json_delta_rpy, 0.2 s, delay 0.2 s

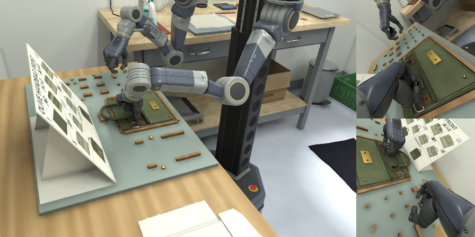R 400 -274 73, 0 0 -100, 96 26 0, 11, tips 17 28 106, 18 66 108, 6 43 74, -10 40 66, -22 39 59. L 512 -29 23, -1 0 -100, 34 94 -1, 5, tips 19 -32 106, 18 -61 108, 7 -45 70, -10 -42 62, -22 -41 56. Base. Camera 1077 736 640, -60 -58 -55, -72 70 4

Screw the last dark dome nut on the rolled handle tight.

{"right": {"grip": 0.12}, "left": {"grip": 0.00, "thumb": {"thumb_x": -1.5, "thumb_y": -1.3, "thumb_z": -0.4}, "index": {"index_x": 1.1, "index_y": 0.1, "index_z": -0.1}}}
